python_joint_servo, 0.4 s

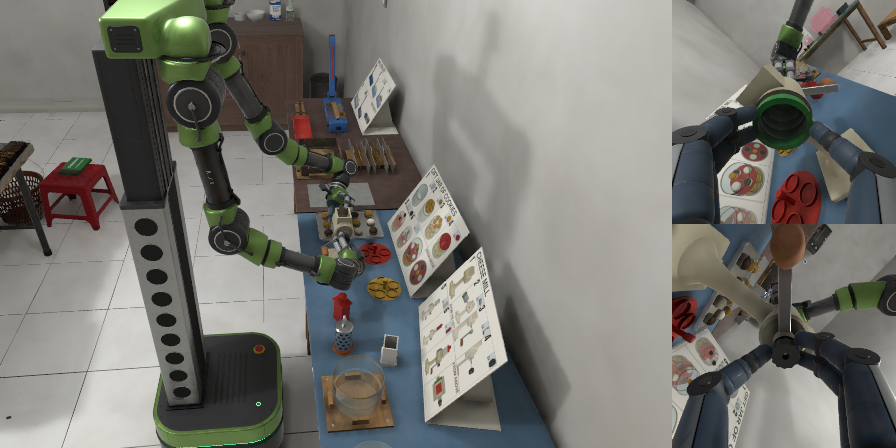R joints 3 0 68 71 -59 -151, 470 -12 928, -3 100 1, -70 -3 71, 21, tips 0 -20 144, 12 19 146, -12 18 146. L joints 17 19 45 41 -108 -91, 470 129 927, 2 -100 0, -63 -1 -78, 49, tips 0 33 145, 12 -34 146, -12 -33 146. Torso joints 769. Base. Camera 256 -1361 1961, 11 81 -58, 99 -11 3
right.servo_j([0.050, 0.008, 1.195, 1.232, -1.021, -2.638])
right.gripper.move(0.021)
right.move_thumb(0.000, -0.020, 0.144)
right.move_index(0.012, 0.019, 0.146)
right.move_middle(-0.012, 0.018, 0.146)
left.servo_j([0.300, 0.332, 0.780, 0.719, -1.890, -1.580])
left.gripper.move(0.049)
left.move_thumb(0.000, 0.033, 0.145)
left.move_index(0.012, -0.034, 0.146)
left.move_middle(-0.012, -0.033, 0.146)
torso.move(0.769)
base.move(0.000, 0.000, 0.000)

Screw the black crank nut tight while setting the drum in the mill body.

right.servo_j([0.044, 0.092, 1.159, 0.913, -1.350, -1.939])
right.gripper.move(0.002)
right.move_thumb(0.000, 0.011, 0.128)
right.move_index(0.012, -0.005, 0.135)
right.move_middle(-0.012, -0.007, 0.134)
left.servo_j([0.320, 0.181, 1.052, 0.788, -1.643, -1.934])
left.gripper.move(0.035)
left.move_thumb(0.000, 0.000, 0.133)
left.move_index(0.012, -0.003, 0.136)
left.move_middle(-0.012, -0.005, 0.138)
